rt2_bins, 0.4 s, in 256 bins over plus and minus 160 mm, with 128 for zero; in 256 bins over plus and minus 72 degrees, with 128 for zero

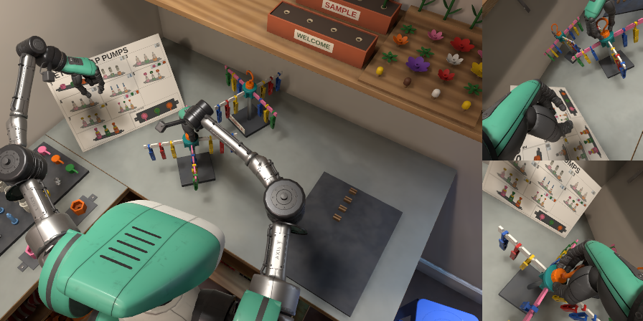R 585 185 204, 0 0 -100, 75 66 0, 22, tips 15 28 124, 21 65 126, 3 65 125, -13 58 122, -27 60 110. L 576 499 291, 0 0 -100, -71 71 0, 9, tips 15 -30 124, 15 -65 126, 7 -43 74, -10 -41 66, -22 -39 60. Base. Camera -103 -246 1181, 54 20 -82, 35 -94 0

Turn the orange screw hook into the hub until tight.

0 128 128 128 128 128 64 237 128 128 128 128 128 128 129 127 127 128 128 128 128 128 128 128 128 128 128 128 128 230 128 128 128 128 128 128 128 128 128 128 128 128 128 128 128 128 128 128
